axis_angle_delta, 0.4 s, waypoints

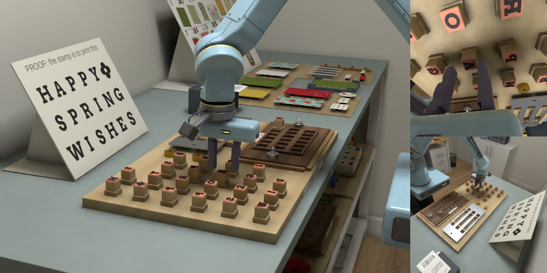R 495 234 887, 0 0 -100, 100 0 0, 32. Camera 135 1246 1287, 34 -89 -31, -93 -36 2

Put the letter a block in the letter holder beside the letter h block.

position: -0.3 -0.1 -2.0; rotation: 0.09 -0.10 0.99 0.4; gripper: 2.7
